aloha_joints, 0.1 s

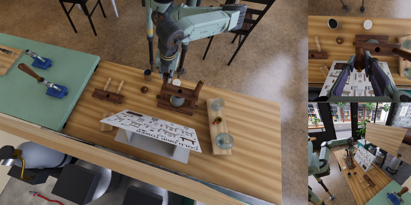R joints -80 107 65 114 64 104 136, 597 126 256, 0 -1 -100, -5 100 -1, 24. Torso joints 581. Base. Camera 968 213 843, -36 -15 -92, -32 95 -3
[-1.395, 1.859, 1.138, 1.991, 1.113, 1.822, 2.377, 0.20, 0.581, 0.000, 0.000, 0.000]

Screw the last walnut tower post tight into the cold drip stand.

[-1.395, 1.858, 1.139, 1.987, 1.115, 1.823, 2.380, 0.29, 0.581, 0.000, 0.000, 0.000]
